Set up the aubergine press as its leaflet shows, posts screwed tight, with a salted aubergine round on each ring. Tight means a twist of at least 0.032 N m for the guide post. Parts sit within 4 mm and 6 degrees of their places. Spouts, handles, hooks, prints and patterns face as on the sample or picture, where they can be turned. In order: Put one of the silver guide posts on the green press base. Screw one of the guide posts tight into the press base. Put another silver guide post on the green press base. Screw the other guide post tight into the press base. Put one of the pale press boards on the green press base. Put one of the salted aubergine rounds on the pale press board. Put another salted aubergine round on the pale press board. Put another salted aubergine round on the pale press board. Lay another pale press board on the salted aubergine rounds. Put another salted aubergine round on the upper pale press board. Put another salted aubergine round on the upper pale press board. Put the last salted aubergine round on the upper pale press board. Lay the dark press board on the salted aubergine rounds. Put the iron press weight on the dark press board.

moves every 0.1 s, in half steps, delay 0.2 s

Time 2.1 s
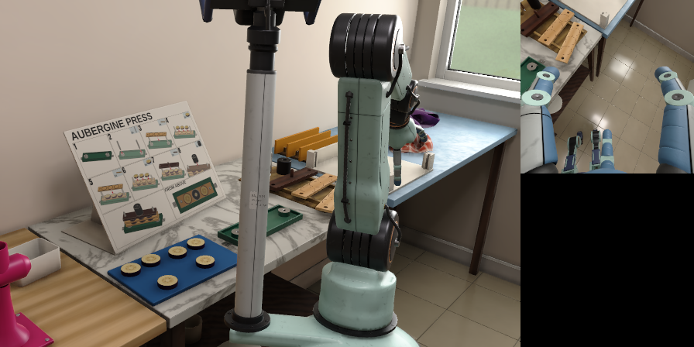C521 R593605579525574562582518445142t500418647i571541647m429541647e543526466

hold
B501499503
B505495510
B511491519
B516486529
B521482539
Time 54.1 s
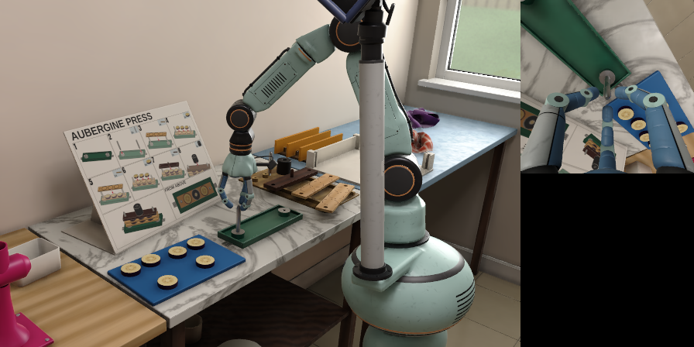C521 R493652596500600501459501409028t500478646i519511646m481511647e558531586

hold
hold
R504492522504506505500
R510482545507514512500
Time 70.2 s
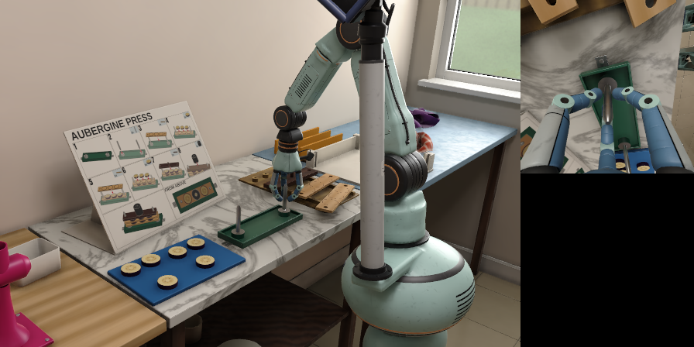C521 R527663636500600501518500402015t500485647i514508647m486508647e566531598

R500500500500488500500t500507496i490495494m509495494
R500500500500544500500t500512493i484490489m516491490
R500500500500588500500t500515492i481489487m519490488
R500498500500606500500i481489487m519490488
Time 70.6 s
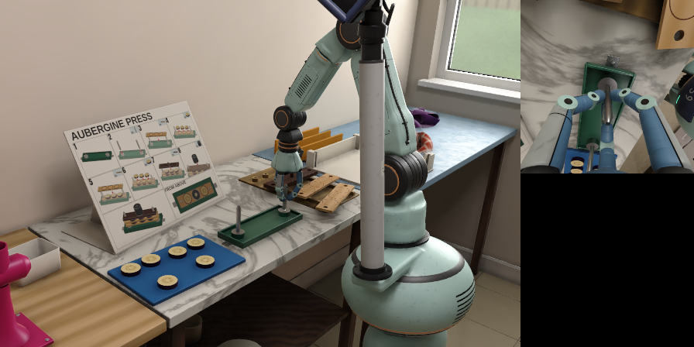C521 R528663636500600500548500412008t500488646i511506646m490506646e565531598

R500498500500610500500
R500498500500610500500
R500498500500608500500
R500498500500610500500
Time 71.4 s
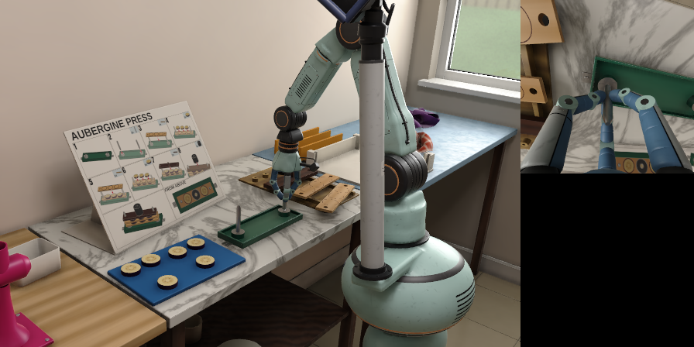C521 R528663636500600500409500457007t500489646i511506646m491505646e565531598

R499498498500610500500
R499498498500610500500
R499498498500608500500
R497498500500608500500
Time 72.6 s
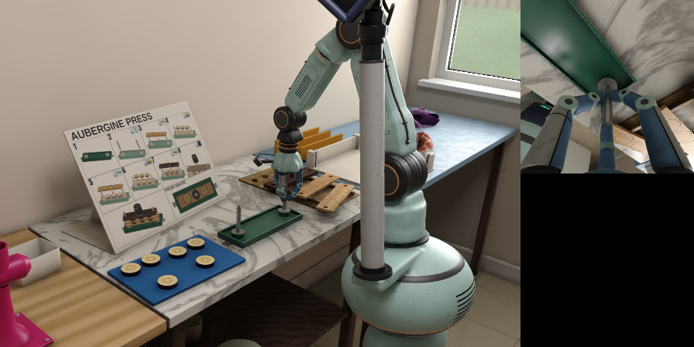C521 R528663636501600500548499588007t500489646i510506646m490505646e565531598

R498498501500610500500
R498498501500610500500
R498498501500610500500
R500498500500608500500
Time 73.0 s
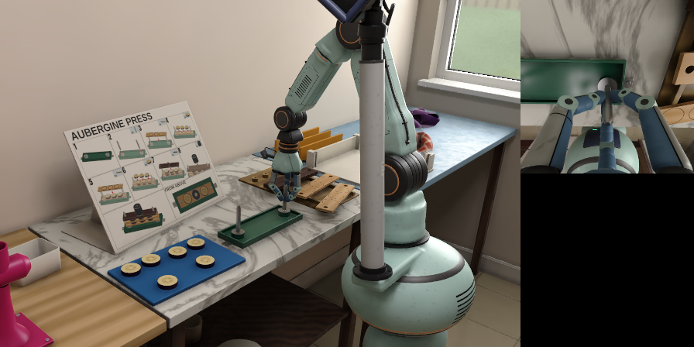C521 R528663636500600500597500523007t500489646i510506646m490505646e565531598

R500498500500602500500
R500498500500564500500
hold
Rt500512494i484490490m516493491
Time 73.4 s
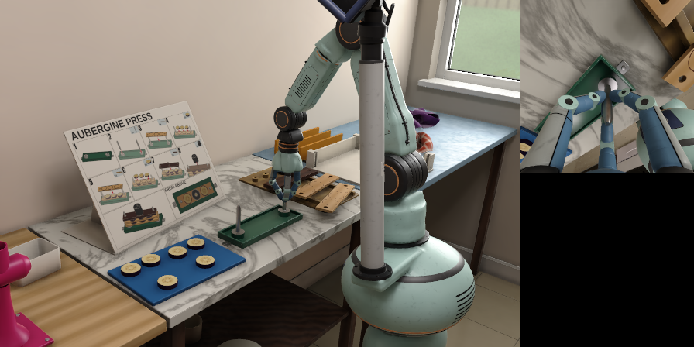C521 R528663636500600500586500450007t500489646i510506646m490505646e565531598

R500498500500500500500t500510495i487491492m513495492
Rt500507496i490493494m510496494
Rt500503499i496498498m504498498
Rt500499500i500501500m499500500
Rt500497500i502502500m497501500
Rt500496500i503502500m497502500
hold
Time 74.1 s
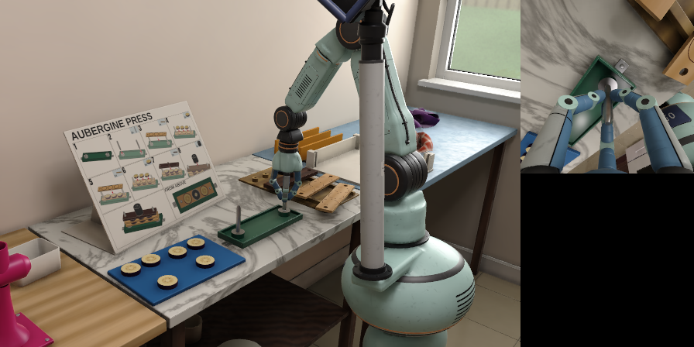C521 R528663636500600500584500446010t500488646i512507647m489506646e565531598

Rt500498500m498501500
Rt500498500m498501500
R500500500500492500500i501500500m498501500
R500500500500454500500t500498500
R500500500500412500500
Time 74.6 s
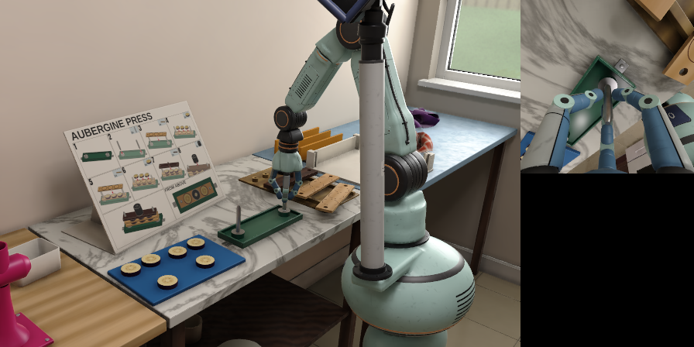C521 R528663636500600500584500446017t500484646i514509647m486508646e566531598

R500500500500394500500
R500500500500392500500
R500500500500390500500
R500500500500390500500
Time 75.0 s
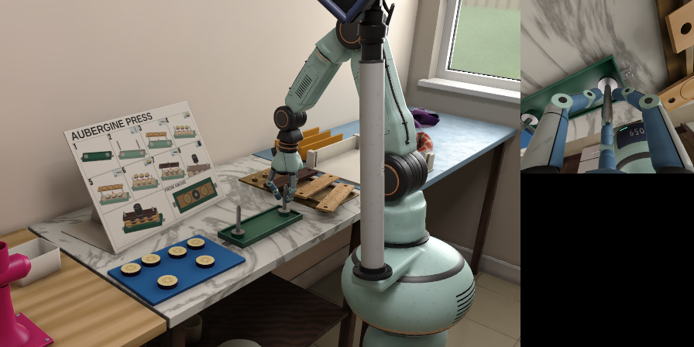C521 R528663636500600500600500499019t500482646i515508647m485508646e565531598

R500500500500392500500
R500500500500392500500
R500500500500390500500
R500500500500390500500
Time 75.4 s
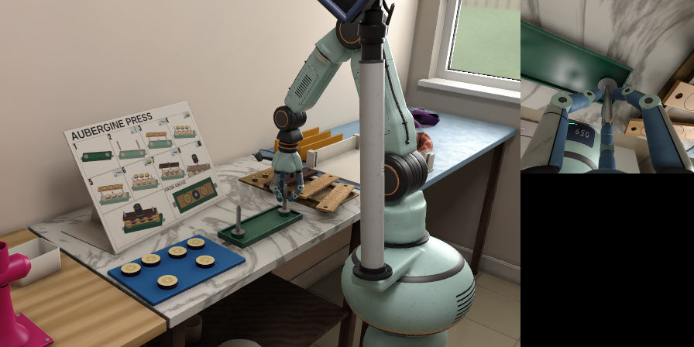C521 R528663636500600500568499573019t500482646i515508647m485508646e565531598

R500500500500390500500
R500500500500390500500
R500500500500390500500
R500500500500390500500
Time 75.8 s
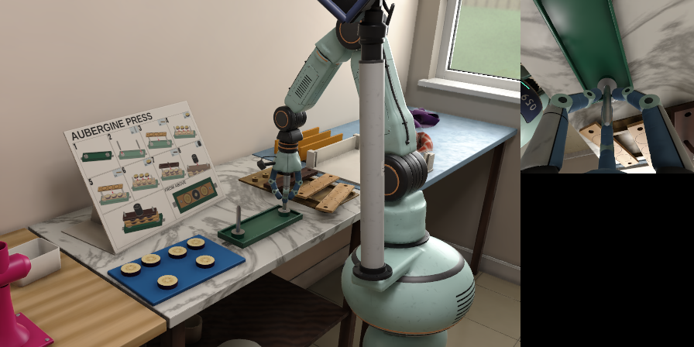C521 R528663636500600501492499600019t500482646i515508647m485508646e565531598

R500500500500390500500
R500500500500392500500
R500500500500392500500
R500500500500390500500
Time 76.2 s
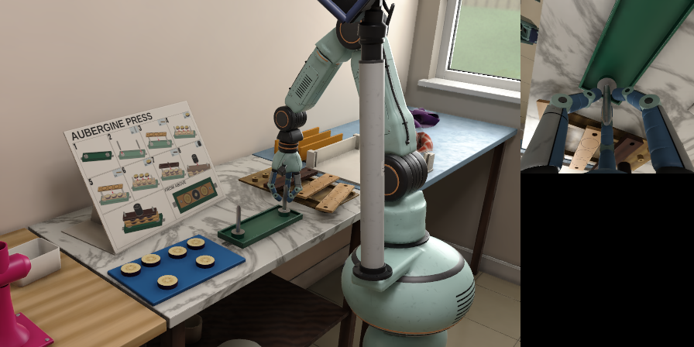C521 R528663636500600501420500560019t500482646i515508647m485508646e566531598

R500500500500390500500
R501500502500390500500
R501500502500390500500
R500500500500390500500
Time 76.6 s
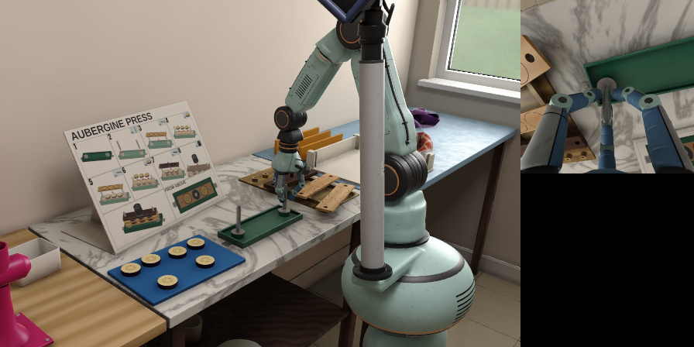C521 R528663636500600501402500481019t500482646i515508647m485508646e566531598

R500500500502392499500
R500500500502392499500
R500500500500390500500
R500500500500390500500t500504500i496498500m504498500
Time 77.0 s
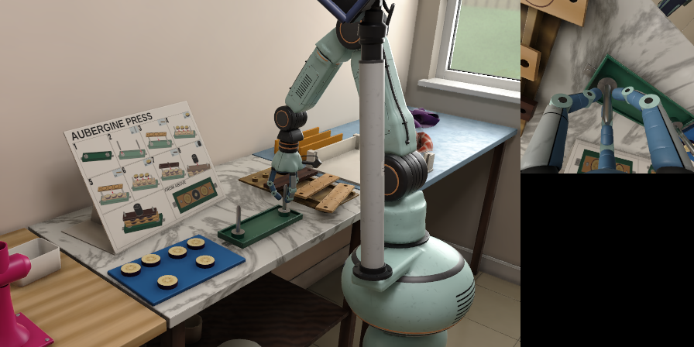C521 R528663636500600501448500415019t500482646i515508647m485508646e566531598

R500500500500390500500
R500500500500398500500t500504500i495498500
R500500500500436500500t500504500i496498500m504498500
R500500500500486500500t500502500i499499499m502499500
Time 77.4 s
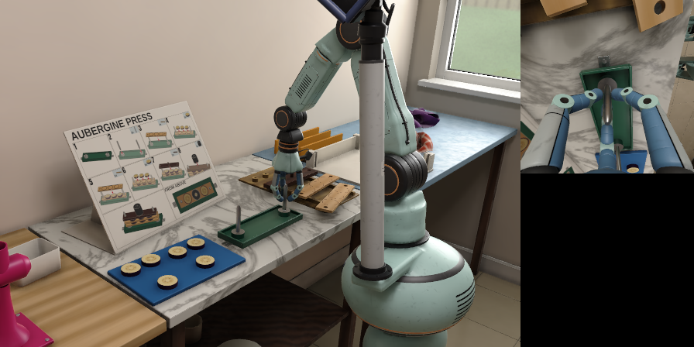C521 R528663636500600500528500404014t500485646i513507647m487507646e565531598

R500500500500544500500t500503498i494496496m505497497
R500500500500588500500t500507496i489493493m510494494
R500500500500606500500t500511494i484491490m514492491
R498500501500608500500t500512494i483491490m515491490
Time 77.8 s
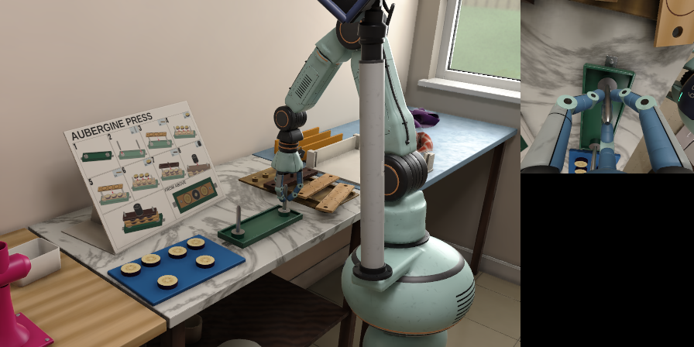C521 R528663636500600500541500409010t500487646i511507647m489506647e565531598

R498500501500610500500t500513493i482490488m517490489
R500498500500610500500i481490487m517490488
R500498500500610500500
R500498500500610500500
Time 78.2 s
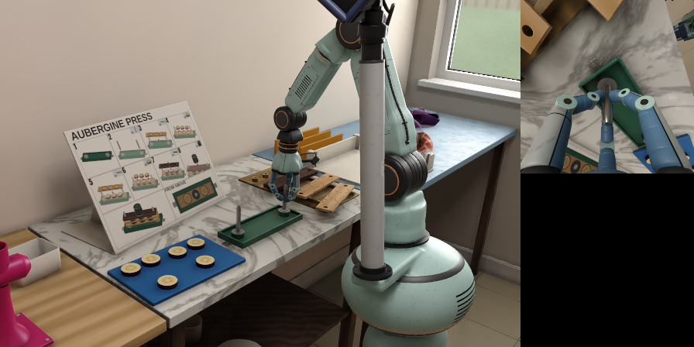C521 R528663636500600500461500408007t500488645i510506646m490506645e565531598

R500498500500610500500
R500498500500610500500
R500498500500610500500
R500498500500610500500
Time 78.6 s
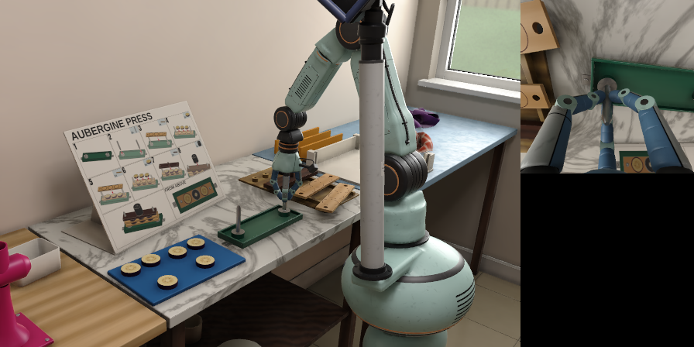C521 R528663636500600501406500467007t500488645i510506646m490505645e565531598

R500498500500610500500
R500498500500610500500
R500498500500610500500
R500498500500608500500
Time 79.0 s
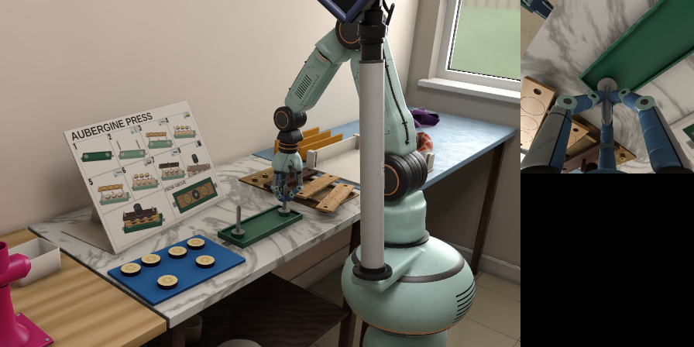C521 R528663636500600501412500548007t500488645i510506646m490505645e565531598

R500498500500610500500
R500498500500610500500
R500498500501610502500
R500498500501608502500
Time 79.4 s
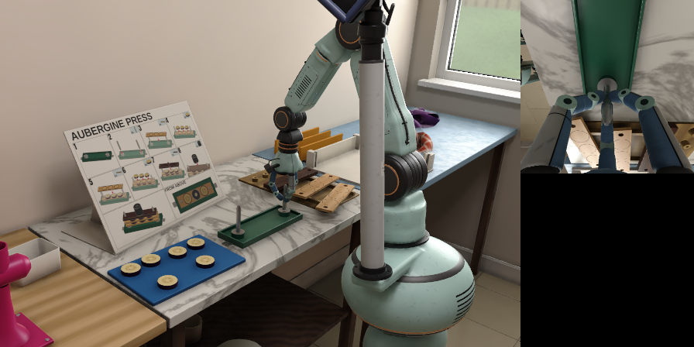C521 R528663636501600500477500597007t500488645i510506646m490505645e565531598

R500498500500608500500t500513492i482490488
R500498500500610500500
R498498501500610500500
R498498501500610500500
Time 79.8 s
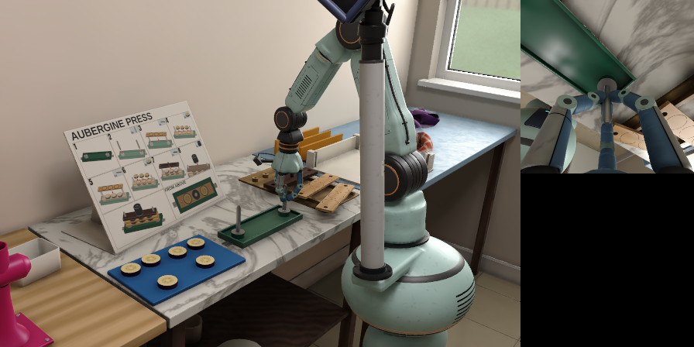C521 R528663636500600501557499582007t500488645i510506646m490505645e565531598

R500498500500610500500
R500498500500610500500
R500498500500610500500
R498498501500602500500
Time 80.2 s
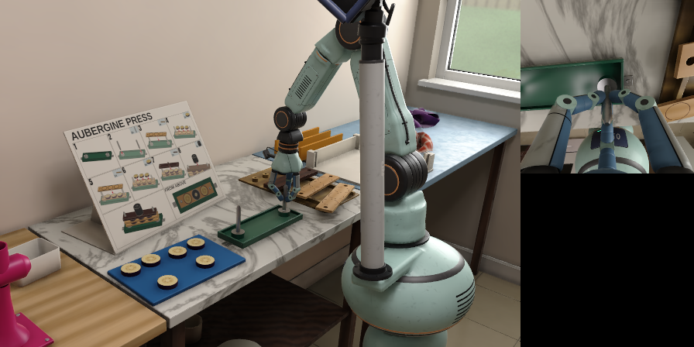C521 R528663636500600500599500514007t500489645i509506646m490506645e565531598

R498498501500564500500
hold
hold
R500498500500500500500
